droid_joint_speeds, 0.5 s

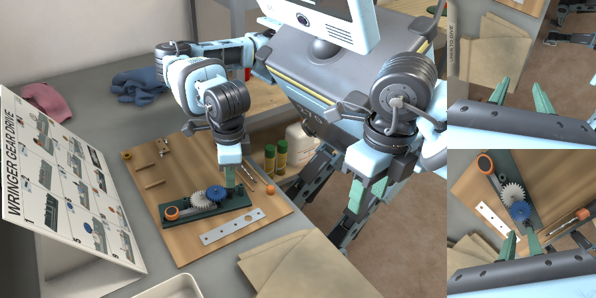R joints 132 9 -82 96 98 -98 -60, 451 29 902, 0 0 -100, -52 -85 0, 23. L joints 148 66 -73 123 121 -116 -25, 363 310 1027, 0 0 -100, -100 0 0, 48. Torso joints 282. Base. Camera 766 516 1466, -41 -66 -64, -83 56 -4

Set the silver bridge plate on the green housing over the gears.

[-0.16, -0.33, -0.16, -0.49, -0.21, 0.17, -1.07, 0.60, 0.01, -0.01, 0.00, 0.00, 0.01, 0.00, 0.01, 0.56, -0.001, 0.000, 0.000, 0.000]
